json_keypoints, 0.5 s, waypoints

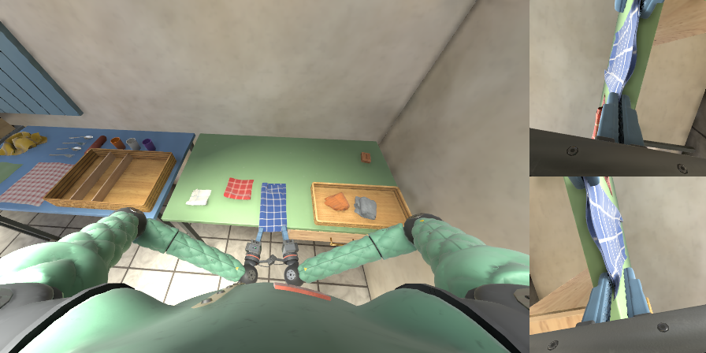R 464 -95 808, 99 15 -5, 5 0 100, 17. L 460 18 803, 96 -27 -5, -5 1 -100, 2. Base. Head 0 52. Camera 135 -1 1668, 61 0 -79, 0 -100 0
{"right": {"points": [345.3, -112.9, 813.7, 462.9, -94.6, 789.7, 464.7, -94.6, 826.3]}, "left": {"points": [344.2, 49.5, 809.2, 459.1, 17.7, 791.6, 460.3, 17.5, 813.7]}, "base": [0.0, 0.0, 0.000], "head": [0.001, 0.908]}

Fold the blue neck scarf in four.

{"right": {"points": [345.5, -113.2, 809.6, 463.5, -95.0, 793.7, 464.4, -95.0, 814.1]}, "left": {"points": [344.1, 49.5, 809.2, 459.1, 17.7, 792.4, 460.2, 17.6, 812.8]}, "head": [0.003, 0.908]}
